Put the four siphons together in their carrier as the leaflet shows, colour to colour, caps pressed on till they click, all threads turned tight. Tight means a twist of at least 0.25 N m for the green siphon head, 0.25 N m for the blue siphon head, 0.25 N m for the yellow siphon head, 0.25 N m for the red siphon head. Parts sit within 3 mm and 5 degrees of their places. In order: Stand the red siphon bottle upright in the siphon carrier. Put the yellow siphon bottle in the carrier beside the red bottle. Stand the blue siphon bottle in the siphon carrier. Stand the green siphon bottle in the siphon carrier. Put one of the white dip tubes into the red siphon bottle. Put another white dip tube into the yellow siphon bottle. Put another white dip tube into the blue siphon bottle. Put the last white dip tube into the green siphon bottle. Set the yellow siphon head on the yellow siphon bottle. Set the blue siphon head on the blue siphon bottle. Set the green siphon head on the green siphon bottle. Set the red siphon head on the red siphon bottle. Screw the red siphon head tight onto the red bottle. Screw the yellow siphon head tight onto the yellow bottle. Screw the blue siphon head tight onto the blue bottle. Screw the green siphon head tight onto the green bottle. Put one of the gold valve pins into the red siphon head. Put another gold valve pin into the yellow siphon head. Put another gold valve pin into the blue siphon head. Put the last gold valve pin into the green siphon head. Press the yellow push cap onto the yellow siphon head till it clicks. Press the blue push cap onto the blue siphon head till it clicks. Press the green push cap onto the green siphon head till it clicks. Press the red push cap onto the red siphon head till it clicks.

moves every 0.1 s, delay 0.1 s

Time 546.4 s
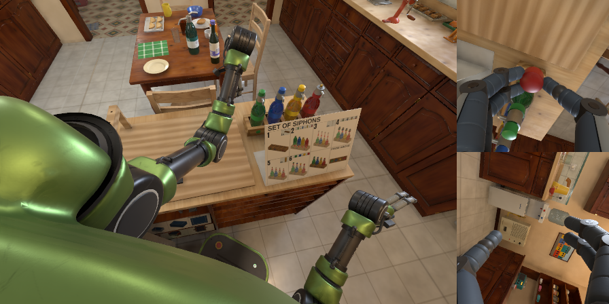C558 R648660293594524525512409541080t500451645i512547646m488548646e550657218 L504629410504599490458511590020t500519644i512481646m488483646e481623335

L568473512500511499500t500477490i500521491m500520492
L570478511501512500500t500474488i500523490m500522491
L570484510501512500500
L568491508501511499500
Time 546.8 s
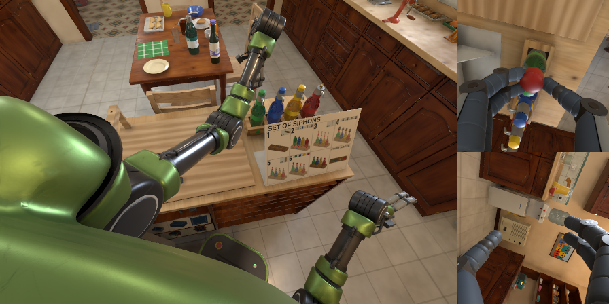C558 R648660292594524525512409541080t500451645i512547646m488548646e550657218 L526621415502599489470511595019t500519644i512482646m488484646e493609340

L562496507500510499500
L551500505500508499500
L539502503501506499500
L523502501501504499500
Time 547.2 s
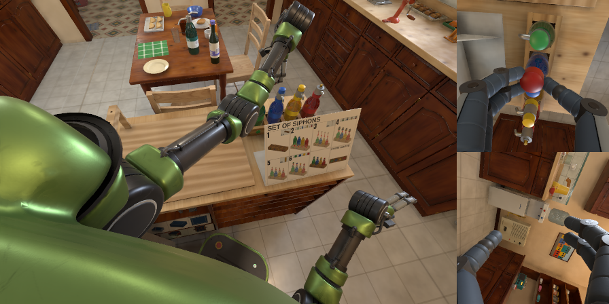C558 R648660292594524525512409541080t500451645i512547646m488548646e550657218 L547619417501599489481511598019t500519644i512482646m488484646e503595341

hold
hold
hold
L499499499
